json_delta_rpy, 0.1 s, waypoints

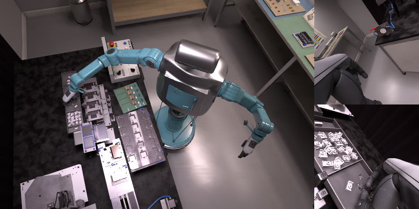R 444 -674 294, 0 0 -100, 87 -48 0, 3, tips 18 33 106, 18 60 108, 7 43 74. L 265 465 424, 0 0 -100, -100 -1 0, 39, tips 15 -10 124, 15 -84 125, 6 -44 74. Base. Camera 798 84 1634, -42 -15 -89, -45 89 6

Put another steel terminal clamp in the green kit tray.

{"right": {"position": {"x": 0.9, "y": -0.2, "z": -3.4}, "rotation": {"roll": -0.1, "pitch": 0.0, "yaw": 0.0}, "grip": 0.00, "thumb": {"thumb_x": 0.0, "thumb_y": 3.5, "thumb_z": 0.0}, "index": {"index_x": 0.5, "index_y": -4.0, "index_z": 0.0}, "middle": {"middle_x": 0.0, "middle_y": 0.1, "middle_z": 0.2}}, "left": {"position": {"x": 1.0, "y": -0.3, "z": 0.7}, "rotation": {"roll": 0.0, "pitch": 0.1, "yaw": 0.0}, "grip": 0.40, "thumb": {"thumb_x": 0.3, "thumb_y": -0.4, "thumb_z": -0.1}, "index": {"index_x": 0.1, "index_y": 0.6, "index_z": 0.0}, "middle": {"middle_x": 0.0, "middle_y": 0.0, "middle_z": 0.1}}, "base": {"forward": 0.1, "left": 0.0, "turn_left": 0.0}}
